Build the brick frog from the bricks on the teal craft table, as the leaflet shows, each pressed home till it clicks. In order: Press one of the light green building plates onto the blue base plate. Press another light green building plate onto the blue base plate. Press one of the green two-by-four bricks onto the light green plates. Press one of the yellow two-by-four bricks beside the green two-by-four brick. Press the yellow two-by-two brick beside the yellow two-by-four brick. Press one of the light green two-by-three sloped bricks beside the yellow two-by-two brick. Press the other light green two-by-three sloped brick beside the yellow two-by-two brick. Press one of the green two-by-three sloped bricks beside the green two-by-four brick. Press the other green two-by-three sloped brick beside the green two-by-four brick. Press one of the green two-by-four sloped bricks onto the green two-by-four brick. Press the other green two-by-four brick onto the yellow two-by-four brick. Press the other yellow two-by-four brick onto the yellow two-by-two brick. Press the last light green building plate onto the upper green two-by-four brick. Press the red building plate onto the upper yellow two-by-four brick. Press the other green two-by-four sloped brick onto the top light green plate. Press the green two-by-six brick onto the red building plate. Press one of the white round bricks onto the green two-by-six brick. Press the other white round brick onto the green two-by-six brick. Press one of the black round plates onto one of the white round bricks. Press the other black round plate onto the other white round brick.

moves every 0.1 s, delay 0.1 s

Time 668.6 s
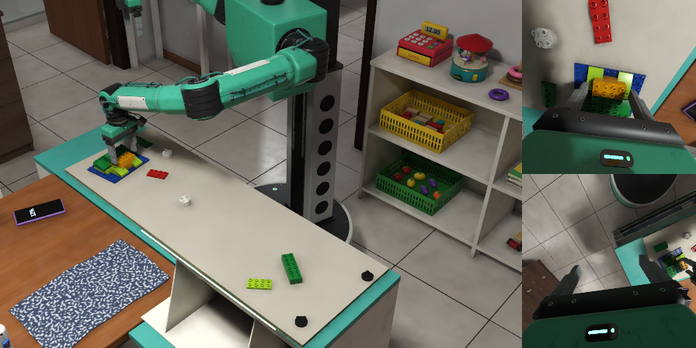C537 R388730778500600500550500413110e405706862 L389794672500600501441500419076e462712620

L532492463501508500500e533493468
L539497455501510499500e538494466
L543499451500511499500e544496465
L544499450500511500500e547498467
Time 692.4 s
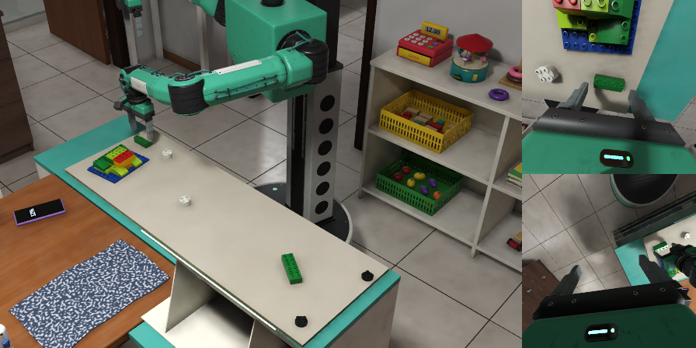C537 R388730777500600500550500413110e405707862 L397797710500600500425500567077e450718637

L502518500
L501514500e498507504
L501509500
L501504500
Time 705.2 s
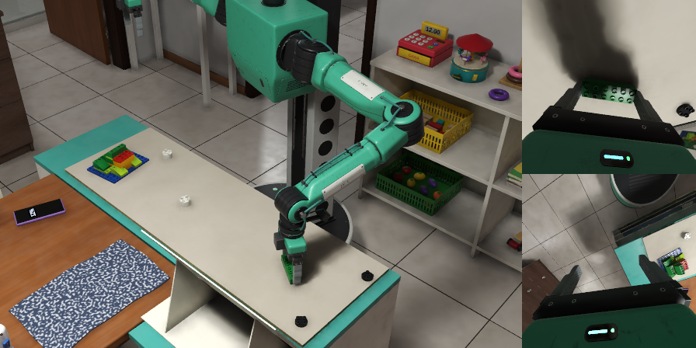C537 R388730777500600500550500413110e405707862 L519804551500600500522500402095e593721600

hold
hold
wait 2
L500488501
L498476503
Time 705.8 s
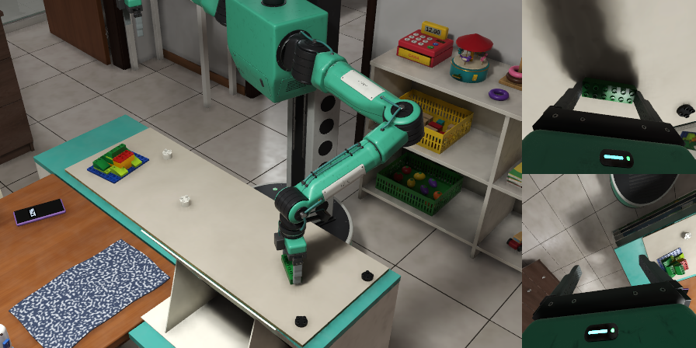C537 R388730777500600500550500413110e405707862 L519804551500600500522500402094e593721600

L490465510500502500500
L480460519500504500500
L468464530500506500500
L458472539500508500500
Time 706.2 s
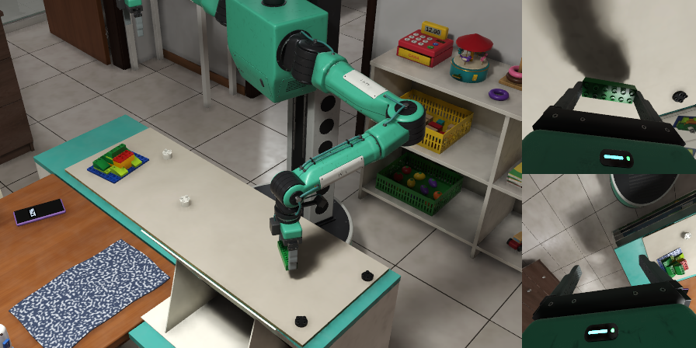C537 R388730777500600500550500413110e405707862 L515791555500600500519500402094e594721601

L453482543500509500500
L451489544500509500500
L451495545501509500500
Re500500499 L451497545501509501500e460489481
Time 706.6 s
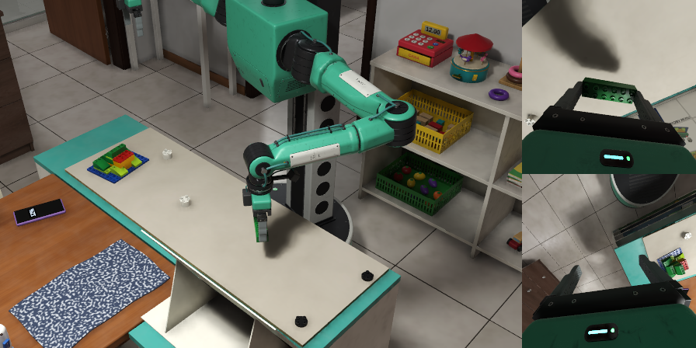C537 R388730777500600500550500413110e405707862 L496783572500600499507499400094e586718596

L451498545500510501500e455486482
L450498545500510501500
L450499546501509500500
L451499545501509500500
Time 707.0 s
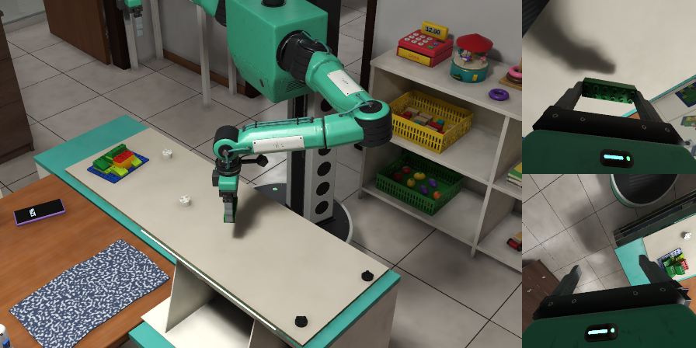C537 R388730777500600500550500413110e405708862 L475783591500600500493500400094e567713588

L451499545500509501500
L451499545500509501500e435490495
L451499545500509500500e432489499
L450499545500509501500e433493503
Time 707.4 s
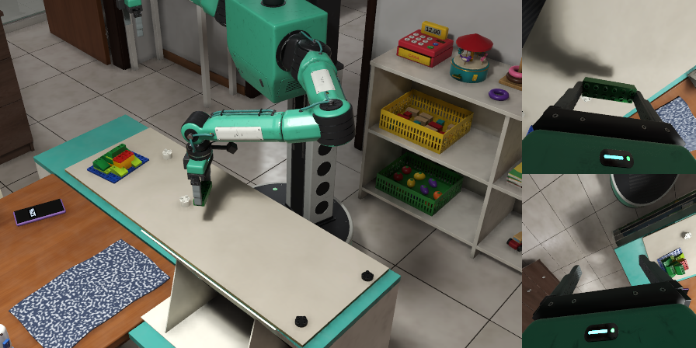C537 R388730777500600500550500413110e405708862 L454783610500600500481500402094e542709584

L451499545500509501500e433496508
L451499544500510501500e435497512
L451499544501510500500e435497517
L450499544501509501500e437499521
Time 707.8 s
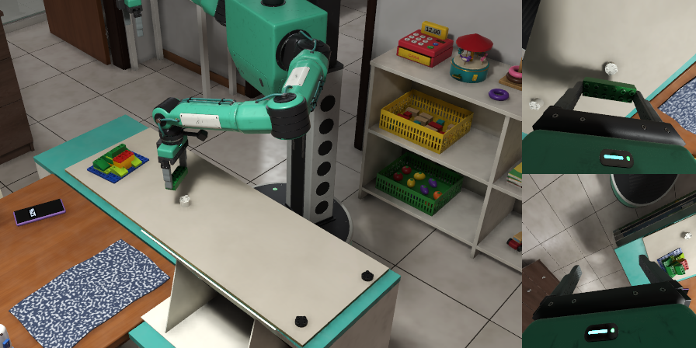C537 R388730777500600500550500413110e405707862 L434783630500600500467500406094e514706588

L450498545500509501500e439499525
L451499545500509501500
L452499544500509501500
L452499543500509501500e446505536
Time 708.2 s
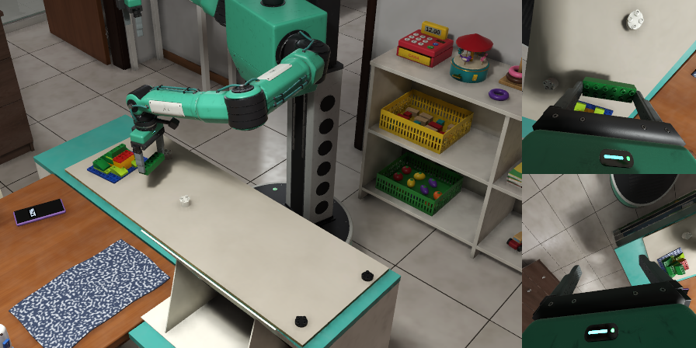C537 R388730777500600500550500413110e405707862 L413783649501600501455501411094e488706598

L454499541500509501500e449504539
L458499538500508501500e457505537
L468501529500506501500e467507531
L479503518500504501500
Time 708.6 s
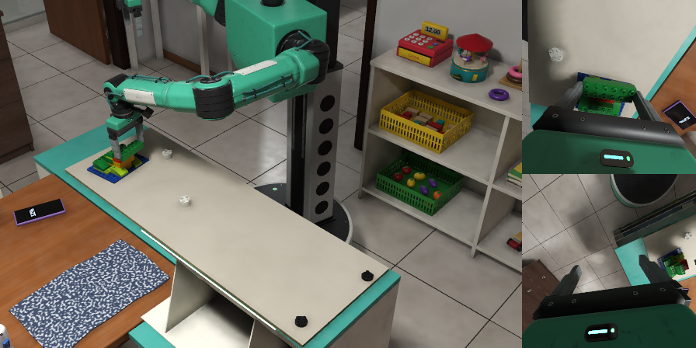C537 R388730778500600500550500413110e405707862 L395783665501600501445501416094e468707614

L491503507
hold
hold
hold
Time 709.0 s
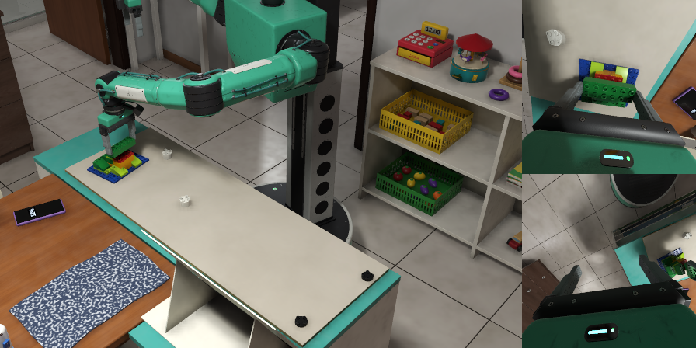C537 R388730777500600500550500413110e405707862 L387784672500600501441501419094e463709619

hold
hold
L502499499
L502499498
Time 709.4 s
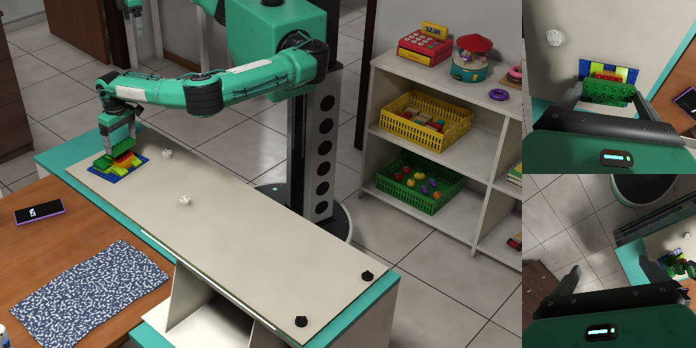C537 R388730778500600500550500413110e405707862 L387784672500600501441501419094e463709619

hold
hold
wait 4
L502506501
L501513502
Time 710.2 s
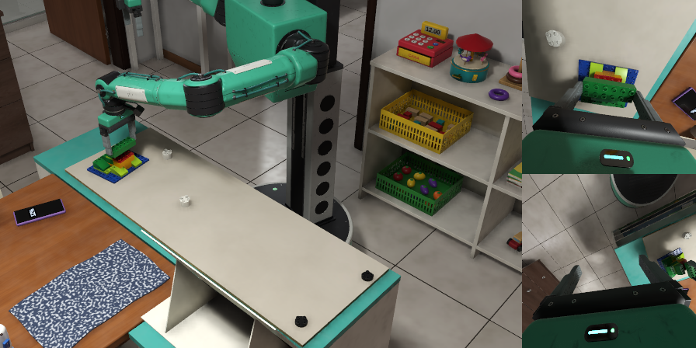C537 R388730777500600500550500413110e405707862 L388784672500600501441501419094e463709619

L500515502
L500510502
L501506502
L501503502
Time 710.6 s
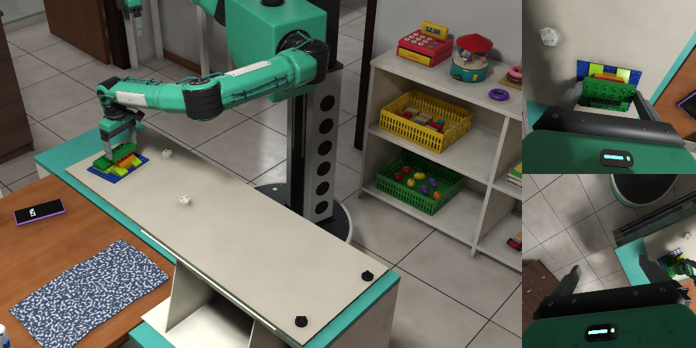C537 R388730777500600500550500413110e405707862 L387789672500600501441501419094e462712620

L501508501
L501514501
L501515500
L501512500500500499500
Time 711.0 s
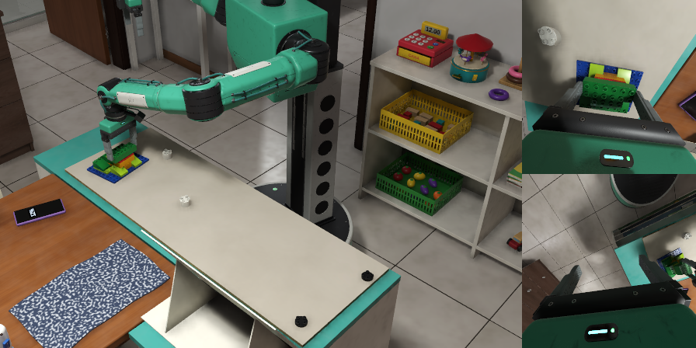C537 R388730778500600500550500413110e405707862 L387791673500600500441500419095e462713620

L502506500
L502501500e499499501
L502500500e500496501
Le498500502
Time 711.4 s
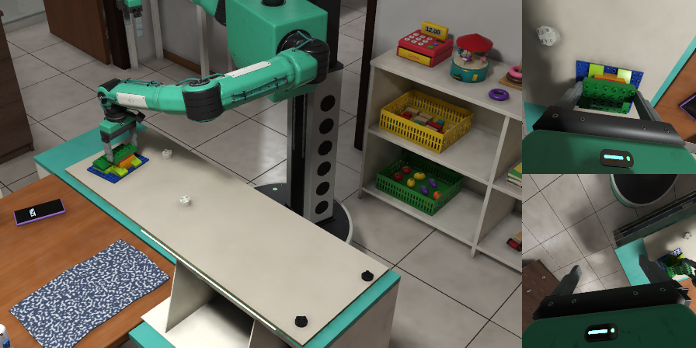C537 R388730777500600500550500413110e405707862 L387791673500600500441500419095e462713620

hold
hold
hold
hold
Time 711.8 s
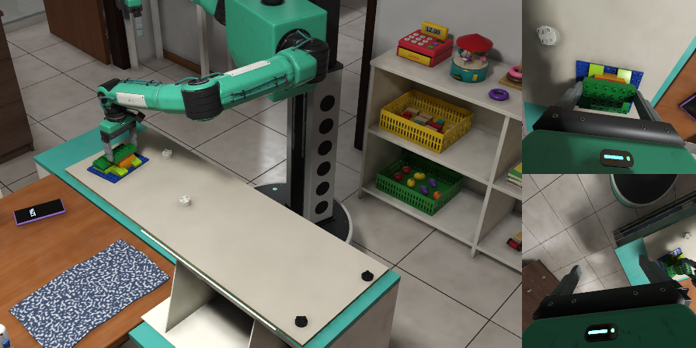C537 R388730778500600500550500413110e405707862 L387791673500600500441500419094e462713620

L502500500501500500514
hold
L501499500
hold
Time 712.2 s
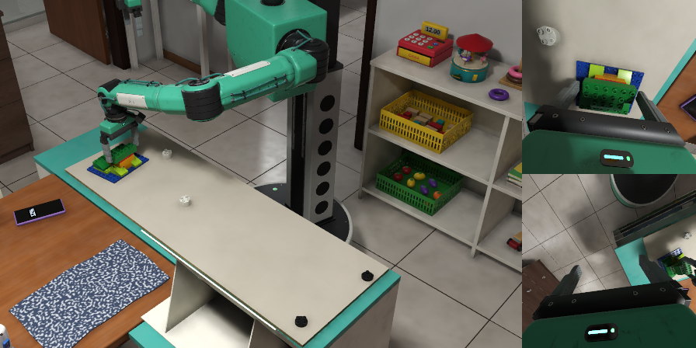C537 R388730777500600500550500413110e405707862 L388791673500600501441501419108e462713620

L501493500
L501485499
L503476500
L507469503500499500500
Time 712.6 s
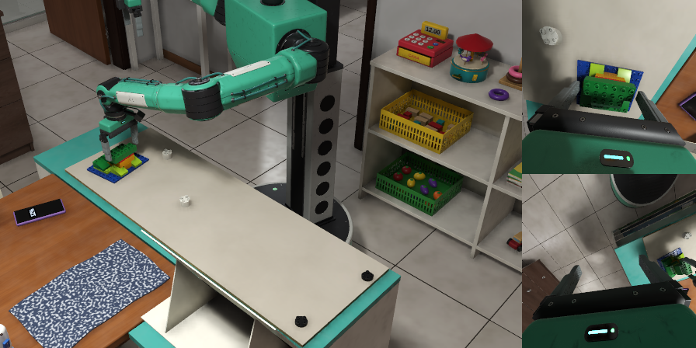C537 R388730777500600500550500413110e405707862 L387789673500600501441501419108e462712620

L518469508500496500460e506480496
L532475515499492500460e510479493
L544486520499489500460e512483491
L551495524500487500463
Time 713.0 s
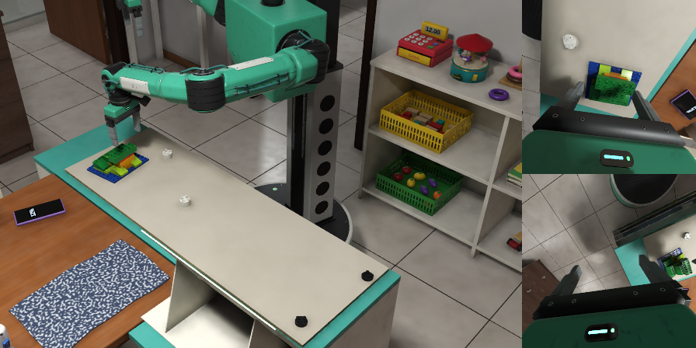C537 R388730777500600500550500413110e405707862 L394777676500600500446500416081e465704617

L552506524500487500500
L547519522500488500500
L535532517500491500500
L523541510500494499500e495519501
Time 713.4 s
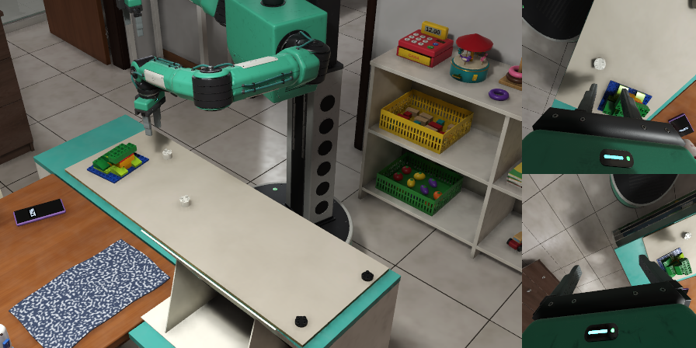C537 R388730777500600500550500413110e405707862 L414779686499600500462499407044e469702613

L512540505e494521502
L505531502e496517501
L503519500e497512502
L502508500
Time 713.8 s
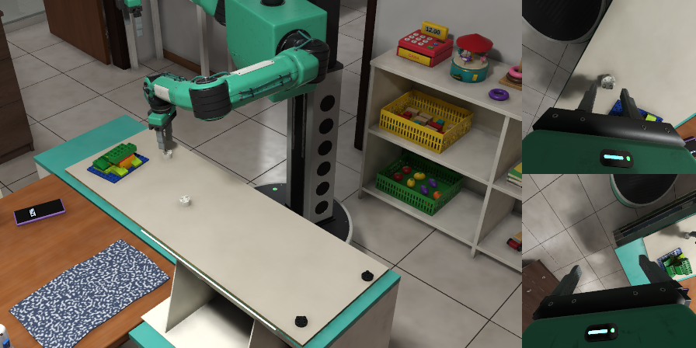C537 R388730777500600500550500413110e405707862 L420795689500600499467500406044e467710614

L501501500
hold
hold
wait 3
L501506500
